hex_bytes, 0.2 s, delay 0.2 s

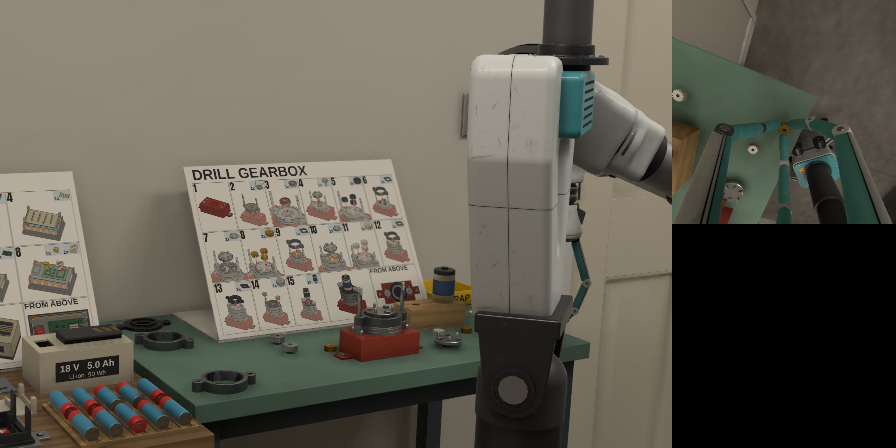R 372 467 1753, 0 100 0, 38 0 -92, 14, tips 0 -12 199, 12 7 199, -12 7 199. Base. Camera 500, 1 18 98, 100 -4 0

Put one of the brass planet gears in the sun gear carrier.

5D47B77287EF80C6A0FFF800800800800800800800800800800800800
